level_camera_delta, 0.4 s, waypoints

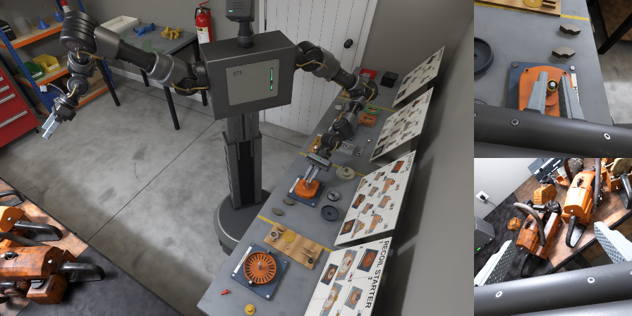R -760 632 820, -61 51 -61, -56 26 78, 110. L 272 1013 848, -54 62 -57, -73 -1 68, 17. Base. Camera 1100, -4 71 71, 100 6 0

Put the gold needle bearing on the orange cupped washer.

R500500500 L500507500500500500483 B500500500
